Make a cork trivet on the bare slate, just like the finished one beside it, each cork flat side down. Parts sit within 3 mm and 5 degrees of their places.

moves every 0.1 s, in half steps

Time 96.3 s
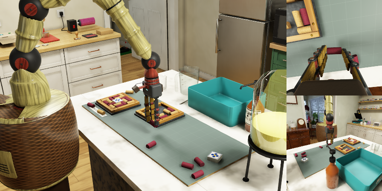C524 R501684611500600499548499412044e439530607

R476496633503488500500
R476496627503488500500
R479496619503490500500
R484500597503492500500
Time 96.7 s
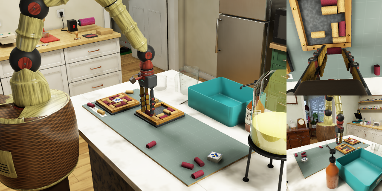C524 R497684636500600499555499416044e437531622

R488502571503494500500
R490506541
R494508520501498501500
R497506506
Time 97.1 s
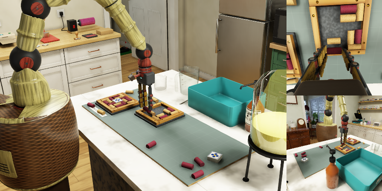C524 R495686650500600500558500419044e437532628

R499502501
R497500500
hold
hold
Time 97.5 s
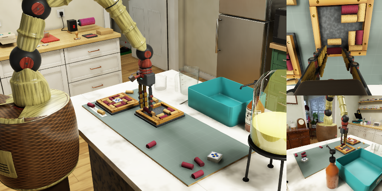C524 R495687650500600500558500419044e437533628

hold
R497500497
R497504497501500499500
R497508497
R497508500
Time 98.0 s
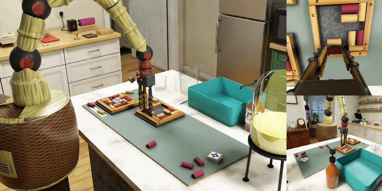C524 R495688650500600500558500419044e438534628

R497506500
R497506500
R497508500
R496508501
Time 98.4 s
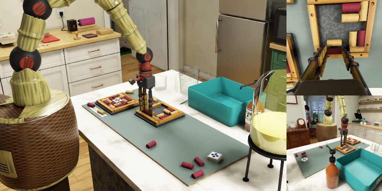C524 R495691650500600500558500419044e439535628

R497506500
R497504497500500500512
R497502497
R499500499
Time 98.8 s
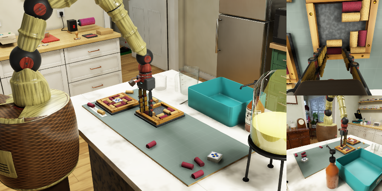C524 R495693650500600500558500419044e440537629

R497500500
R497498500
hold
hold
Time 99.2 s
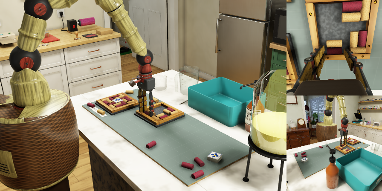C524 R495693650500600500558500419056e440537629

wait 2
R497490500
R496484499
R487476501
R475472505
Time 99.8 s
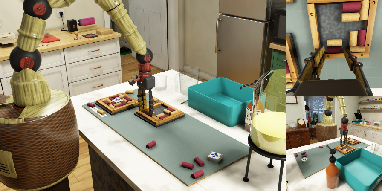C524 R494691650500600500558500419056e438535628

R449474514500496500500
R422480521500494500500
R398488528500492500500
R381494533500492500500
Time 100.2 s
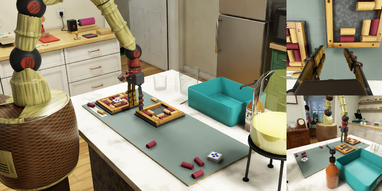C524 R479687655500600500561500421056e429528631

R371498537500492500500
R368498537501490501500
R372496536501490501500
R381498533501492501500
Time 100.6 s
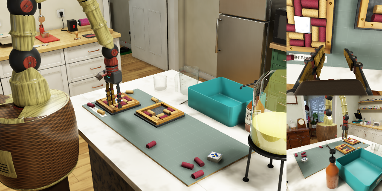C524 R451687663501600500567499425056e414523636

R402500526501492501500
R426504519
R457506511501498504500
R480508506501498504500
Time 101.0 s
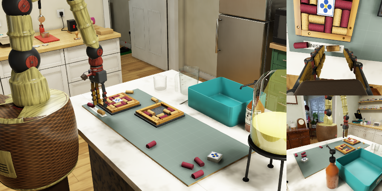C524 R434688668501600500570499428056e406522640

R494508500
R500506497
hold
hold
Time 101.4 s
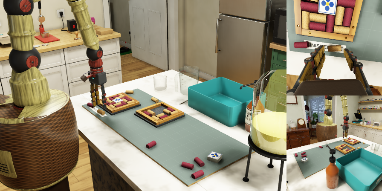C524 R434689668500600501570500428056e407523641

hold
hold
hold
R501498499
hold
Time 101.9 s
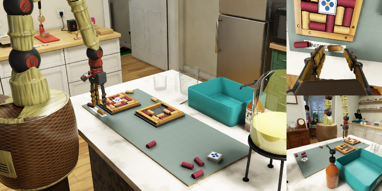C524 R434689668500600501570501428056e407523641

R500498497
hold
hold
R500510497
R499520496499498499500
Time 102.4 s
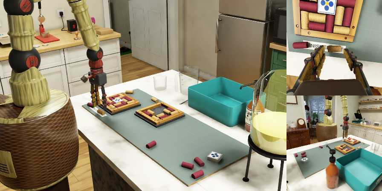C524 R434691668500600500570500429056e408524641

R499524496
R500518497500498500484
R499512496
hold
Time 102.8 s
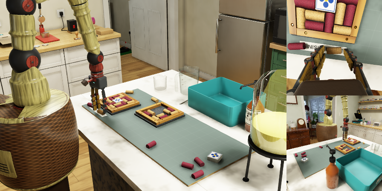C524 R434695667500600500571500429056e411527644

R499498499
hold
hold
hold
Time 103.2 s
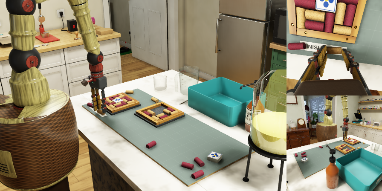C524 R434695667500600500571500429044e411527644

hold
hold
R500486497
R500474497
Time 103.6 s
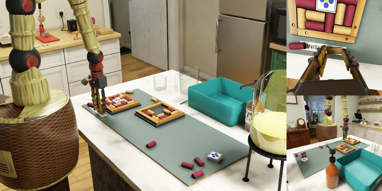C524 R434694668500600500571500429044e410527643

R500460497
R504454496500496500500
R521456496500486500500
R540468492500474500500
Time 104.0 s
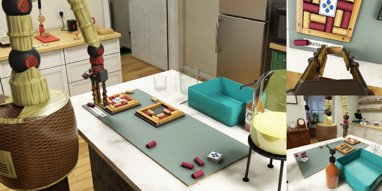C524 R437685667500600500576500435044e406521638

R567482491500456500500
R588494486499442501500
R602498484499432499500
R609498482500424497500
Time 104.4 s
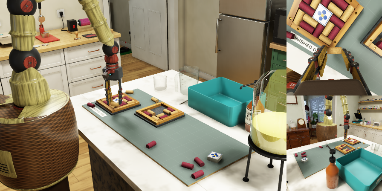C524 R453684665499600500595501468044e415522636

R610498481500422497500
R610498481500422497500
R608498481499424496500
R599498484499430496500
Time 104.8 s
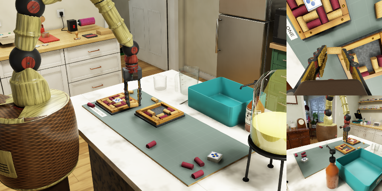C524 R481684660499600500595501532044e428528633

R581498488500442497500
R558502491500456497500
R534504495500474497500
R514508497499488499500
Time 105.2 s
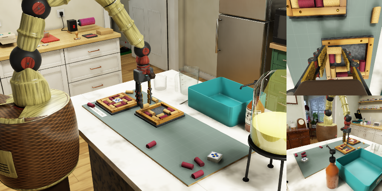C524 R492686659500600500582500557044e435532632

R503506500
R497504500
R497500500
hold
hold
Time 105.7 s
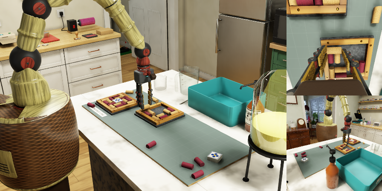C524 R493687659500600500582500558044e436534633

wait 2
R494496500
hold
R494496500
hold
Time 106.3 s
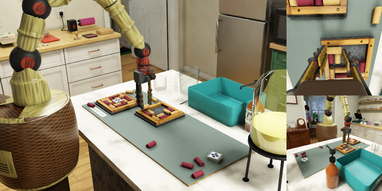C524 R492687659500600500582500558044e436533633

hold
hold
R499498499500498500500
R499504499
R497508497
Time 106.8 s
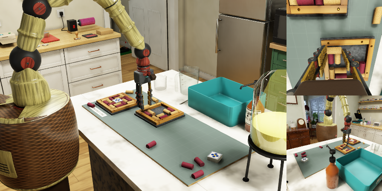C524 R492688659500600500581500559044e436534633

R497508497
R499506499
R497506500
R496508499
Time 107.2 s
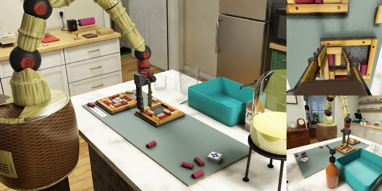C524 R492690659500600500581500559044e437535633

R496508499
R497506500501498499500
R497504500501498499512
R496504499500500500500
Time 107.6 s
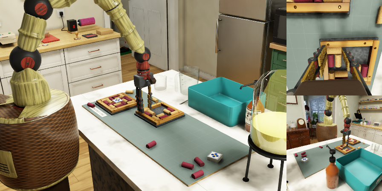C524 R492692658500600500581500559044e438537633

hold
hold
hold
hold
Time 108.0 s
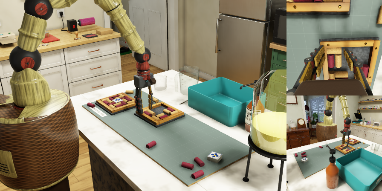C524 R492693658500600500581500559056e439537634

hold
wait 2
R499490499
R497484500
R490476504500504500500
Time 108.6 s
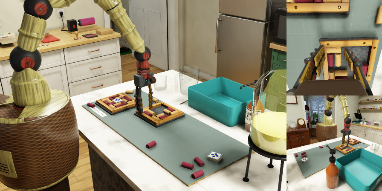C524 R492691659500600500581500559056e438536633

R477474508500510500500
R457474517500522500500
R435480525500534500500
R413488535500544500500
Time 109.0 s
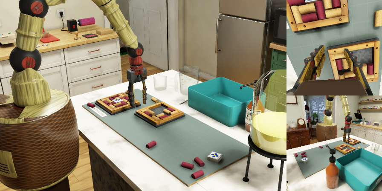C524 R482687663500600500591500541056e431531635

R398494542500552500500
R391498543500558500500
R389498544501560501500
R388498546501560501500
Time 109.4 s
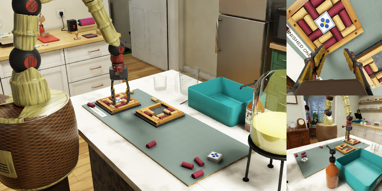C524 R458687673501600500600499499056e419527640

R388496546501558501500
R388496546503558503500
R389498544503560503500
R394498543501558501500
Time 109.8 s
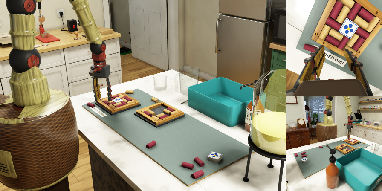C524 R437686682501600500592499460056e406524646

R399498540500552503500
R418500533501542504500
R439504524503532503500
R465508512503520503500
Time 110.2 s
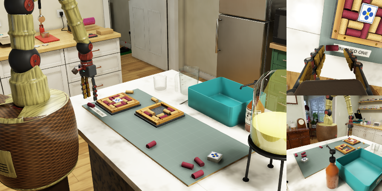C524 R418687690501600500573499432056e397523651

R483508506500510503500
R496508501500504503500
R500504500
hold
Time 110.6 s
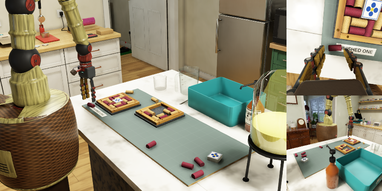C524 R417689691500600500571500429056e397525654

hold
hold
hold
R504498496
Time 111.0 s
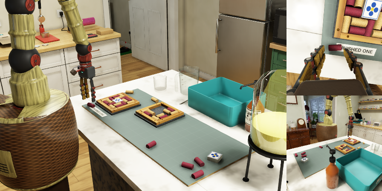C524 R417689691500600500571500429056e397525653

hold
R504498496
R501498496
hold
hold
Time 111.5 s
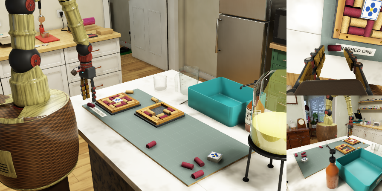C524 R417689691500600500571500429056e397525653

R500508497
R500520497
R500524497500498500500
R501520499501498499484
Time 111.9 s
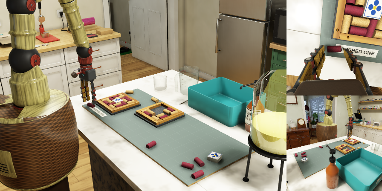C524 R417693691500600499571500430056e398528656

R501512499
Re513506516
R501498496
hold
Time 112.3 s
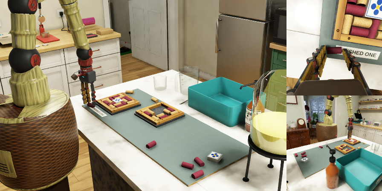C524 R417695691500600500571500430045e399529658

hold
hold
hold
hold
R500486497
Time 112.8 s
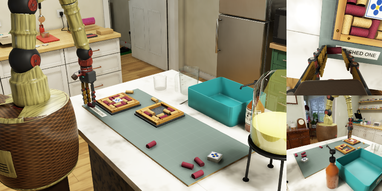C524 R417695691500600500571500430044e399529658

R500472497
R503460497
R506454494499498501500
R523458492499490501500
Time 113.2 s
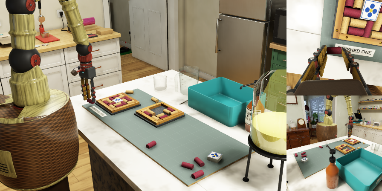C524 R418688690500600500572500431044e397524653

R544468488500480500500
R572482482500470500500
R594492475500460500500
R611498473500452500500
